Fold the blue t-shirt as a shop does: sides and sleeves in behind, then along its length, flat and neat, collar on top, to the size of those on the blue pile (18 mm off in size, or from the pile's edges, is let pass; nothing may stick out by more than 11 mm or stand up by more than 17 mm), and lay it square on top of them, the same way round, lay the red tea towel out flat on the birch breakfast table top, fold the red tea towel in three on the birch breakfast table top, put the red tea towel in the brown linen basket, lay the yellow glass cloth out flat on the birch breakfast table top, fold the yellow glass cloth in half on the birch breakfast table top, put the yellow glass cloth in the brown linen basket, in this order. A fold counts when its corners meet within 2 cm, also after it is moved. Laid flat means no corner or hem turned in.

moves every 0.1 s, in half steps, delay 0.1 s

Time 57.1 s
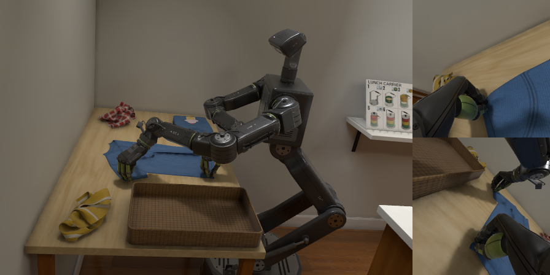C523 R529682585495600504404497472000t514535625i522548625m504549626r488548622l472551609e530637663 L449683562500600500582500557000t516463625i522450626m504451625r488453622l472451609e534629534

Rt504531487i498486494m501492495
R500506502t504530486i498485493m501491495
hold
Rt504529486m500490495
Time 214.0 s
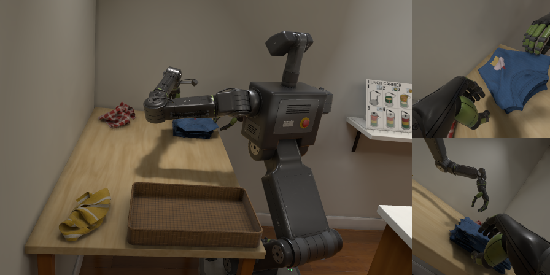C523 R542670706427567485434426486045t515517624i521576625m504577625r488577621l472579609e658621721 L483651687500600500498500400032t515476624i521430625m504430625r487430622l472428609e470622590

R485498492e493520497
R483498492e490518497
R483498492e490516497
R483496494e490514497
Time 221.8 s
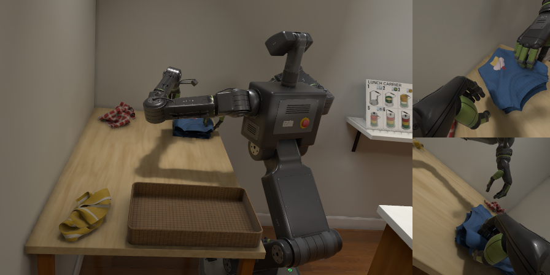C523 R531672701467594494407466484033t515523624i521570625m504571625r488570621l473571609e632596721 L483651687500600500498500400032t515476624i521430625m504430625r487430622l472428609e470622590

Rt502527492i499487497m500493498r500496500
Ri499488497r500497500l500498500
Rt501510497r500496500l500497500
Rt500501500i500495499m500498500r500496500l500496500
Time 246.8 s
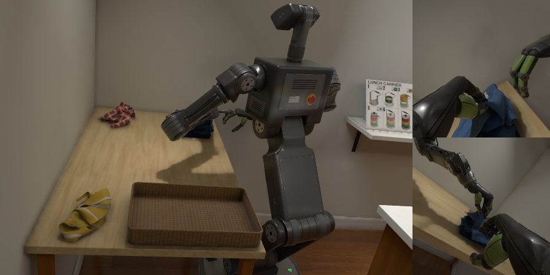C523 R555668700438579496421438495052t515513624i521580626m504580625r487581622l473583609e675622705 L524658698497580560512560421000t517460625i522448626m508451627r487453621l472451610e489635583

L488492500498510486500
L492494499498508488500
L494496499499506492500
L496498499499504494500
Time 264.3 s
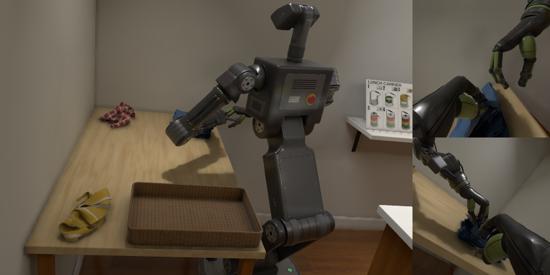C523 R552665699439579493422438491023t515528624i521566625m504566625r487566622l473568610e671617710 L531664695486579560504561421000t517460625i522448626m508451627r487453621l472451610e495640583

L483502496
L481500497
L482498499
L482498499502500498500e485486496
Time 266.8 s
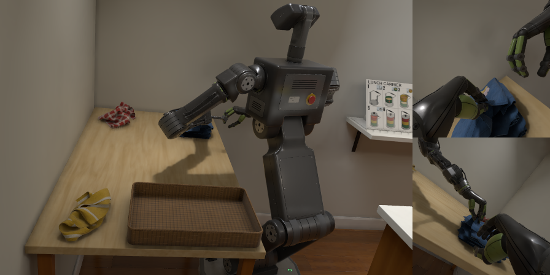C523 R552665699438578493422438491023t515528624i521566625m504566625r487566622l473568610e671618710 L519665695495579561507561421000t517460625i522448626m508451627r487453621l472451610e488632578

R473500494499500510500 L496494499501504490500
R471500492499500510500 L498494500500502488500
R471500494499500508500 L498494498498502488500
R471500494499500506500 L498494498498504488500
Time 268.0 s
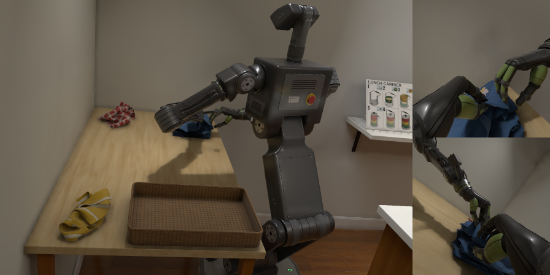C523 R534666697431572492429431491023t515528624i521566625m504566625r487566622l473568610e657628707 L517663695518579559515557419000t517460625i522448626m508451627r487453621l472451610e484625577

L504498499500500500500
hold
hold
R498500498t500505500i500495500m500496500r500495500l500495500
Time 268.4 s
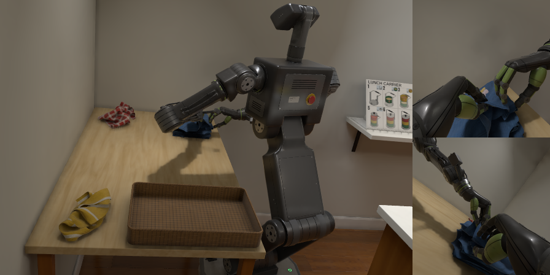C523 R533666697431572492429431491023t515528624i521566625m504566625r487566622l473568610e656629707 L517662695519579559515557419000t517460625i522448626m508451627r487453621l472451610e484626577

R493500497
R492500497t500505500i500495500m500496500r500495500l500494500
R490500497t500504500i500495500m500496500r500495500l500494500
R490502497t500504500i500495500m500496500r500495500l500494500
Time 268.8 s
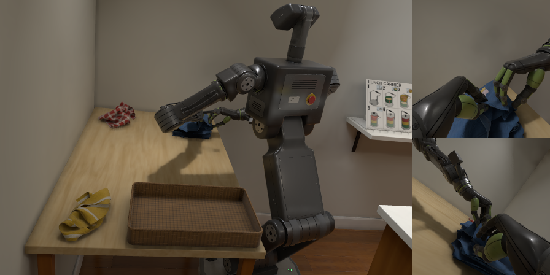C523 R532667697431572492429431492014t515533624i521561625m504562625r487561622l473563610e655629707 L517662695518579559515557419000t517460625i522448626m508451627r487453621l472451610e484626577

R492502497t500504500i500495500m500496500r500495500l500494500
R492502497t500504500i500495500m500496500r500495500l500494499
R494500499t500504500i500495500m500496500r500495500l500494499
R498498498t500504500i500494500m500496500r500494500l500494500
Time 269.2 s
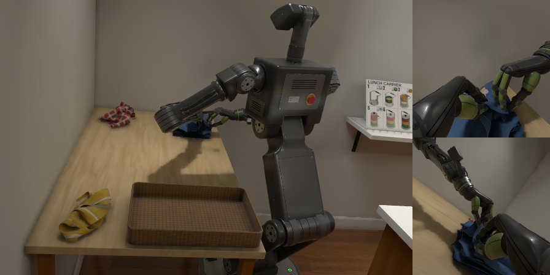C523 R529668696431572492429431492005t515537624i521555626m504558625r487556622l472556610e652630706 L517662695518579559515557419000t517460625i522448626m508451627r487453621l472451610e484626577

R500498500t500505500i500494499m500496500r500494500l500495500
Rt500505500i500494498m500495500r500494500
Rt500507499m500495500
Rt500507499m500495500
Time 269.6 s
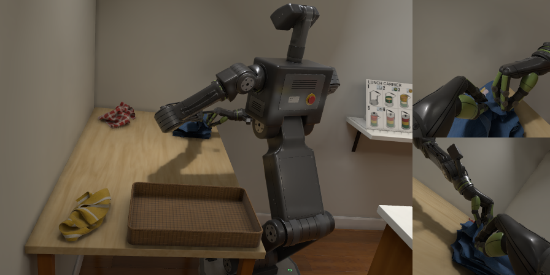C523 R529668696431572492429431492000t515540625i521550625m504553625r487549622l472549609e651630706 L517662695518579559515557419000t517460625i522448626m508451627r487453621l472451610e484626577

Rm500494499
Rt501514495i499494498m500496498
Rt502526489i498488495m501493495
Rt504534483i498483492m501490494
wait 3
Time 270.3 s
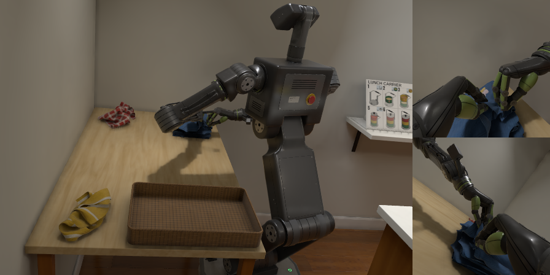C523 R529668696431572492429431491000t515543625i520551626m504553626r487547622l472549609e651630706 L517662695518579559515557419000t517460625i522448626m508451627r487453621l472451610e484626577

R500498498 L500496498
R498498498 L496496499
R493498497 L494496499500502498500
R492498497 L490496497
R490498497 L490496497500502498500
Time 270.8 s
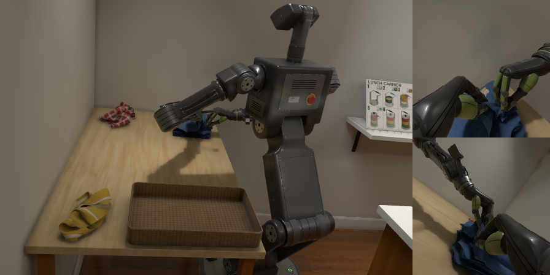C523 R527668696431572492429431492000t515543625i520551626m504553626r487547622l472549609e650630706 L516662695520579559515557419000t517460625i522448626m508451627r487453621l472451610e483625577

R490498497 L492496497
R492498497 L490494499502500498500
R492498497 L490496499501500496500
R492498499 L490496497
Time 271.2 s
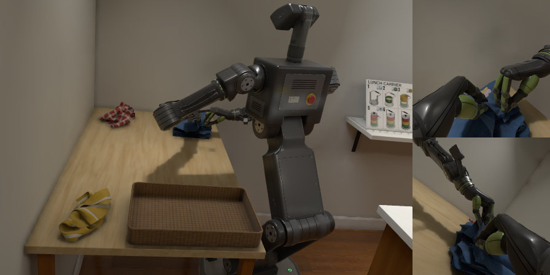C523 R525668696431572492429431491000t515543625i520551626m504553626r487547622l472549609e648631706 L514662695521578559515557419000t517460625i522448626m508451627r487453621l472451610e482623576

R490498499 L492496497500502498500
R490498497 L492496497500502498500
R492498497 L490496499500502498500
R492498497 L490496499500502498500
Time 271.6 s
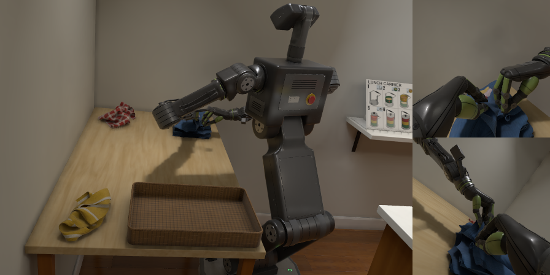C523 R523668695431572492429431491000t515544625i520551626m504553626r487547622l472549609e646631706 L511662694523578558516556419000t517460625i522448626m508451627r487453621l472451610e482622576

R492498497 L492494497500500498500
R492498499 L493494497500500498500
R494498499 L494496499
R496498499 L496498499500502498500
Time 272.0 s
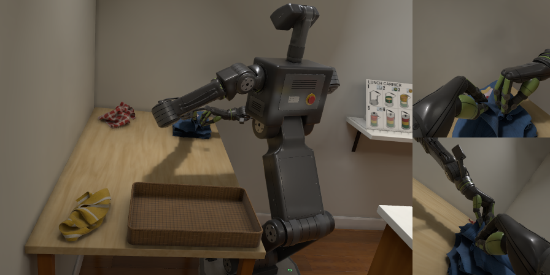C523 R520668695431572492429431491000t515544625i520551626m504553626r487547622l472549609e643631706 L509661694525577558516556419000t517460625i522448626m508451627r487453621l472451610e481620575

R498498498 L498496498
hold
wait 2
R504496499t504528486i500484493m501491495r500502500l500501500 L502498500
R506494499t502512494i501499499m500499497r500507500l499506501
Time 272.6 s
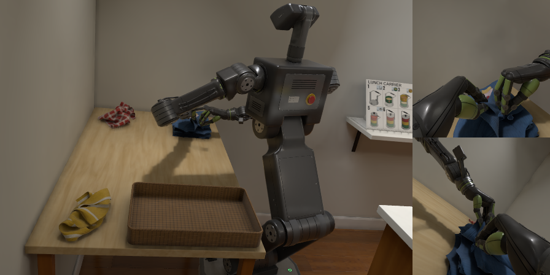C523 R519668695431572492429431491000t515544625i520551626m504553626r487547622l472549609e642631706 L508661694526577558516555418000t517460625i522448626m508450627r487453621l472451610e480619576

R506494501t500492499i501508499m500509499r499516500l499513501
R506492499t500486500i502512500m500511499r500513500l500514500
R504492499t500482501i501511500m501512500r501508499
R504492499t500489501m500506500r501506500l501506499
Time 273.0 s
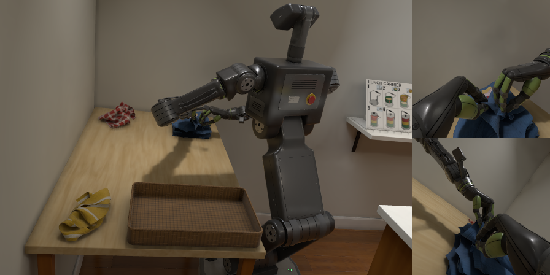C523 R520667695431572492428431492004t515539623i520557625m504559625r487559622l471560610e643631706 L508661694526577558516556418000t517460625i522448626m508450627r487453621l472451610e480619576

R506492499t500496500l501504500
Ri501500500
R504496499l500502500
hold
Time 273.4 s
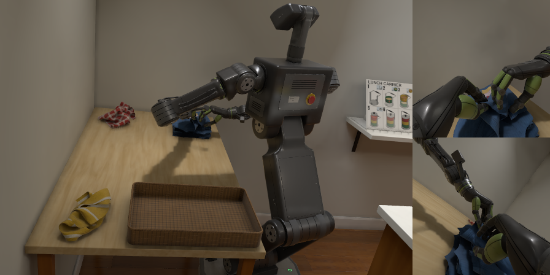C523 R521666695431572492429431491022t515529624i521565626m504565625r488565622l473566609e644630706 L508661694526577558516556418000t517460625i522448626m508450627r487453621l472451610e480619576

hold
R512490498
R524482498
R539482502
R551486503
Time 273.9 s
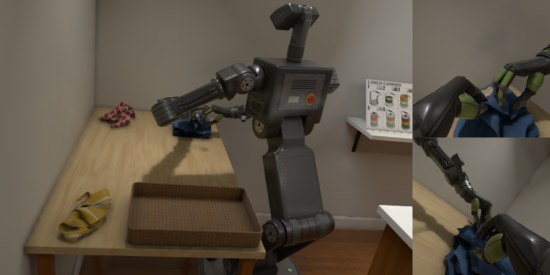C523 R523664695431572492428431491022t515529624i521565626m504565625r488565622l472567609e646630707 L508661694526577558516555418000t517460625i522448626m508450627r487453621l472451610e480619576

R555490504
R555494506
R555496506500500500500
R555500506500500498500
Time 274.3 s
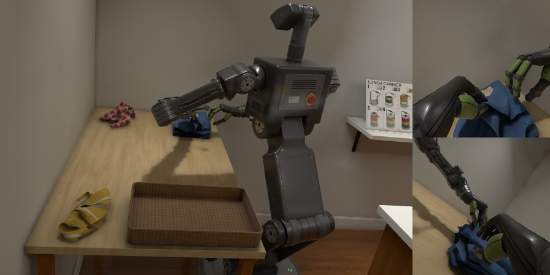C523 R532662696431572492429431492022t515529624i521565626m504565625r488565622l472567609e657627708 L508661694526577558516556418000t517460625i522448626m508450627r487453621l472451610e480619576

R555502506501500494500
R554506508501500490500
R548506507501500490500
R539506506501500492500
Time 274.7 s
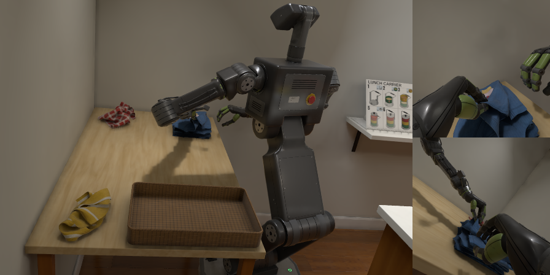C523 R545663698434575493426434491022t515529624i521565626m504565625r488565622l472567609e667623708 L508661694526577558516556418000t517460625i522448626m508450627r487453621l472451610e480619576

R529504506501500492500
R521504503
hold
hold
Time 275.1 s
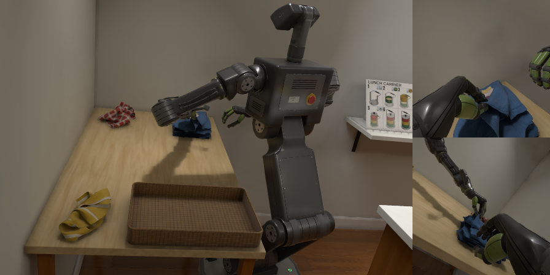C523 R552665699438578493422438491022t515529624i521565626m504565625r488565622l472567609e671618709 L508661694526577558516555418000t517460625i522448626m508450627r487453621l472451610e480619576

R502498500
hold
hold
L506492499500498502500
L510488501501498506500
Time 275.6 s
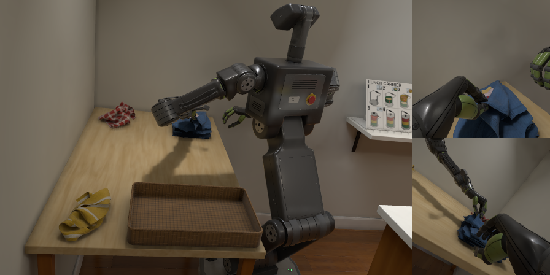C523 R552665699438578493422438491022t515529624i521565626m504565625r488565622l472567609e672618709 L508661694526577558516556418000t517460625i522448626m508450627r487453621l472451610e480619576

L516482502501498508500
L518480501499498510500
L520480501499498510500
L522484501499496510500
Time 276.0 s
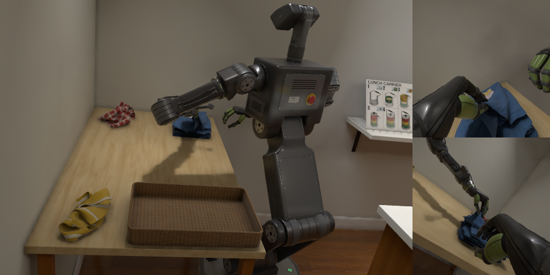C523 R552665699438578493422438491022t515529624i521565626m504565625r488565622l472567609e672618709 L510658695521578558514556419000t517460625i522448626m508451627r487453621l472451610e480619576

L525486502499496510500
L522488501501496510500e500504512
L522496501501496510500
L522500501501496510500
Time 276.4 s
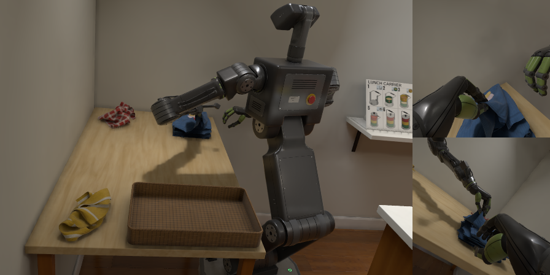C523 R552665699438578493422438491022t515529624i521565626m504565625r488565622l472567609e672618709 L515655695512580559512558419000t517460625i522448626m508451627r487453621l472451610e479619579

L522506499501498510500
L520510497501498510500
L520512497501496510500
L522510497503496510500
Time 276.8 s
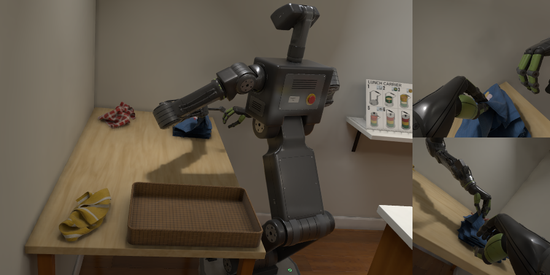C523 R552665699438578493422438491022t515529624i521565626m504565625r488565622l472567609e672618709 L519657695505580560510559420000t517460625i522448626m508451627r487453621l472451610e482623580

L520508497503496508500
L516506498501496508500
L512506498
L508504499501498504500
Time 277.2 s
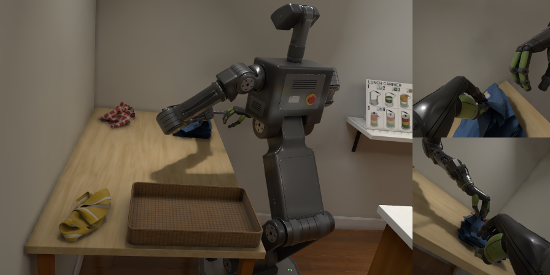C523 R552665699438578493422438491022t515529624i521565626m504565625r488565622l472567609e672618709 L522659695499579561509561421000t517460625i522448626m508451627r487453621l472451610e485629581

hold
hold
L502498500
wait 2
L504500499
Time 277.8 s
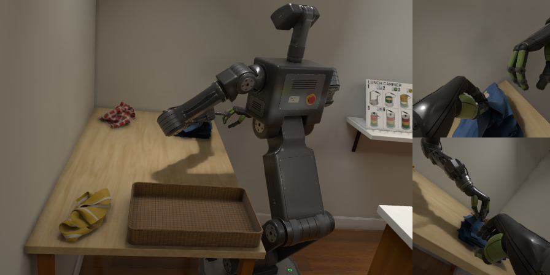C523 R552665699438578493422438491022t515529624i521565626m504565625r488565622l472567609e672618709 L523660695497579561509561421000t517460625i522448626m508451627r487453621l472451610e486630581

L508502499
L514508498
L516510500
L516510500
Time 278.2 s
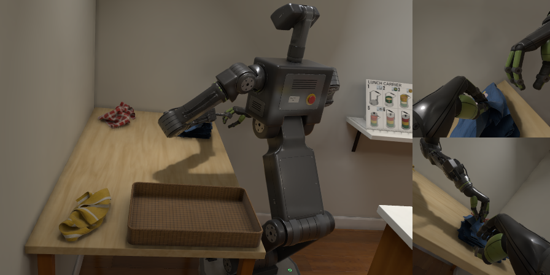C523 R552665699438578493422438491022t515529624i521565626m504565625r488565622l472567609e672618709 L524661695497579561508561421000t517460625i522448626m508451627r487453621l472451610e487632581

L516510500
L516512498
L516512498
L514508498
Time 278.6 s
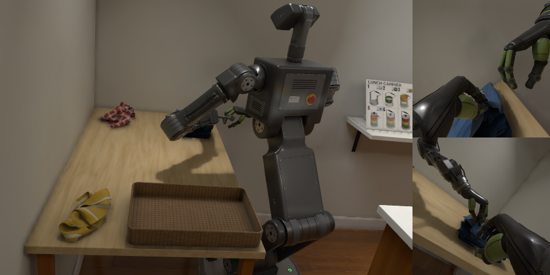C523 R552665699438578493422438491022t515529624i521565626m504565625r488565622l472567609e672618709 L527664696497579561509561421000t517460625i522448626m508451627r487453621l472451610e490635582

L514506498
L512504498
L508502499
hold
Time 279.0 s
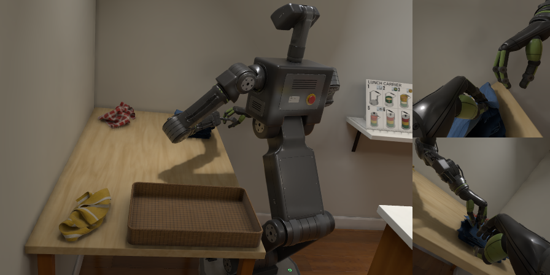C523 R552665699438578493422438491022t515529624i521565626m504565625r488565622l472567609e672618709 L530666695497579561509561421000t517460625i522448626m508451627r487453621l472451610e492637582

hold
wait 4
L504502499
L508506499
L510506499
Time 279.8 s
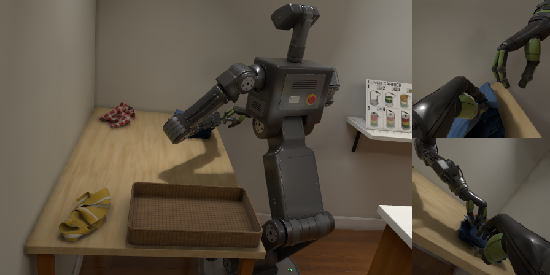C523 R552665699438578493422438491022t515529624i521565626m504565625r488565622l472567609e672618709 L531666696497579561508561421000t517460625i522448626m508451627r487453621l472451610e492637582

L508504499
hold
L502500498
hold
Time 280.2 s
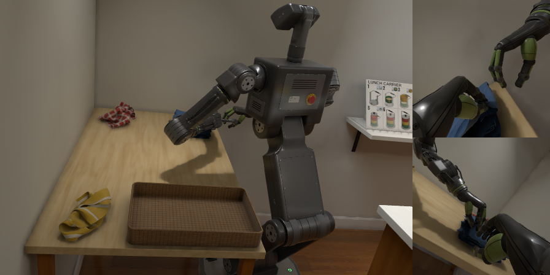C523 R552665699438578493422438491022t515529624i521565626m504565625r488565622l472567609e672618709 L532667695497579561509561421000t517460625i522448626m508451627r487453621l472451610e494639582

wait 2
L502496500
Lt502474488i498514494m497507495r500496501l499497500
L500494502t500493496i499500499m497497498r500489501l499492500
Lt499509499i499489500m498485500r500480502l500483500
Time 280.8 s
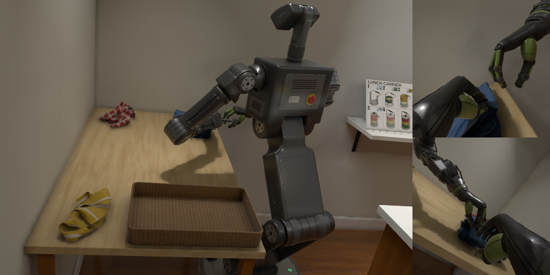C523 R552665699438578493422438491022t515529624i521565626m504565625r488565622l472567609e672618709 L532667696497579561509561421000t516460625i523448626m506450626r487452622l472450610e494639582

L500496502t499513500i499487500m499488500r500487500l500484500
Lt499516501i499486499m499486500r501493499l501491500
Lt499508501i499493499m499494499r500497499l501495499
Li499498499
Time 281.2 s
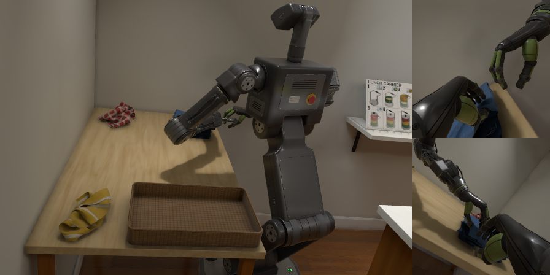C523 R552665699438578493422438491022t515529624i521565626m504565625r488565622l472567609e672618709 L532667696497579561508561421023t515472624i521434626m504436626r488437622l472434610e493639583

Lt500499500i500501500l500498500
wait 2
L501498492
L504498485
L505498477
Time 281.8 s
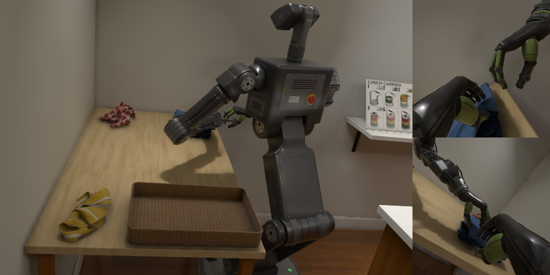C523 R552665699438578493422438491022t515529624i521565626m504565625r488565622l472567609e672618709 L532667696497579561509561421024t515472624i521434625m504434625r487434622l472432609e493638582

L504498471
L506498469e495488479
L506500469
L506498469
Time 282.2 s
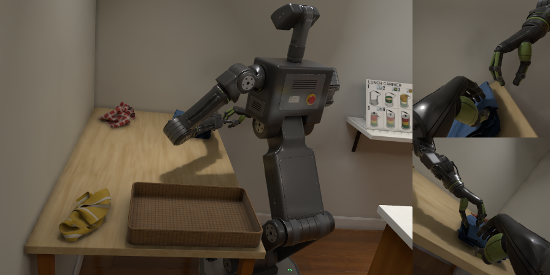C523 R552665699438578493422438491022t515529624i521565626m504565625r488565622l472567609e672618709 L532667690497579561508561421024t515472624i521434625m504434625r487434622l472432609e493637578

L504498469
L504498473
L505498477
L503498481
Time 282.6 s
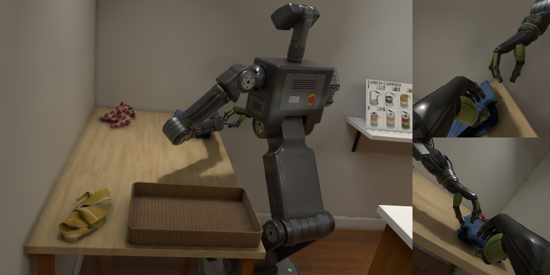C523 R552665699438578493422438491022t515529624i521565626m504565625r488565622l472567609e671618709 L533667684497579561509561421024t515472624i521434625m504434625r487434622l472432609e493635573

L502498488
hold
L502498498
hold
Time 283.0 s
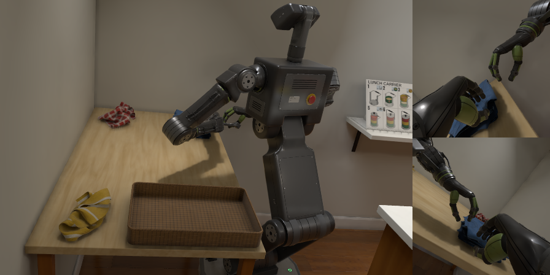C523 R552665699438578493422438491022t515529624i521565626m504565625r488565622l472567609e671618709 L533667682497579561509561421024t515472624i521434625m504434625r487434622l472432609e493634570

hold
R498500498t500488500i500512499m500512500r500512500l500512500
R496502499501500504500t500486500i500515499m500514500r500513500l500514500
R490504499501500506500i500513500r500513500
R486508500499500508500
R484508498497500510500l500502500
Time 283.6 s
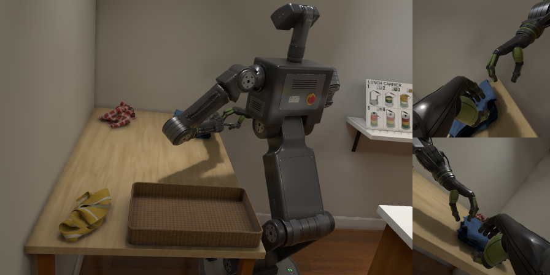C523 R551666700437577493424436491046t515517624i521578625m504578625r488577622l472580609e671620709 L533667682497579561509561421024t515472624i521434625m504434625r487434622l472432609e493634570

R482508499499500510500
R480510499499500508500
R478508499499500506500
R477506497501500506500
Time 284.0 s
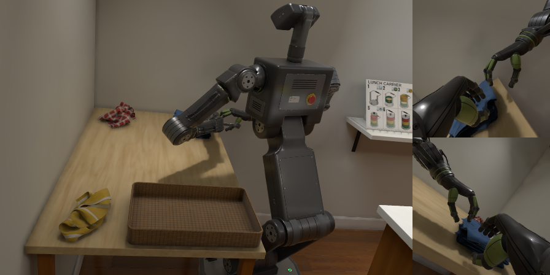C523 R546668700432572492428431492050t515515624i521579626m504579625r488580622l472582609e667625707 L533667682497579561509561421024t515472624i521434625m504434625r487434622l472432609e493634570

R477506495501500504500
R475506496
R475504496
R475504496
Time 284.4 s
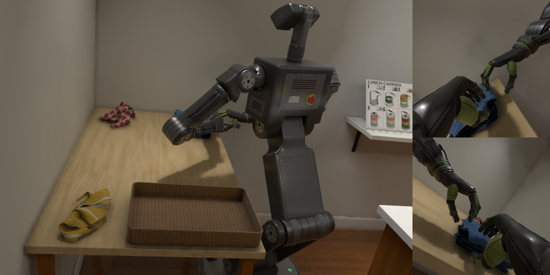C523 R542669699430570492430429492050t515515624i521579626m504579625r488580622l472582609e662628706 L533667682497579561509561421024t515472624i521434625m504434625r487434622l472432609e493634570

R477500495
R481494497
R488486498
R494486499
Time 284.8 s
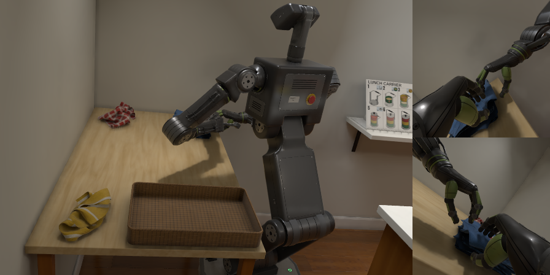C523 R536670698429570492430429492050t515515624i521579626m504579625r488580622l472582609e657630706 L533667682497579561509561421024t515472624i521434625m504434625r487434622l472432609e493634570

R498488498
hold
hold
hold
